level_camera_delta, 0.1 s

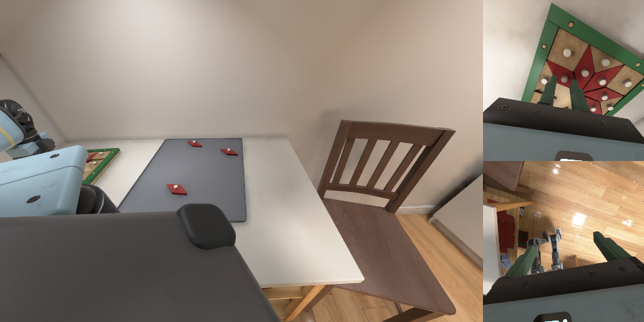R 349 151 -191, 0 100 0, 54 0 -84, 110. L -681 378 447, 1 100 0, -34 0 94, 27. Base. Head 57 37. Camera 426, 0 60 80, 100 0 0

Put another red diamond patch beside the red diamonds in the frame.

R500500500 L526475496500496500500 B500500500
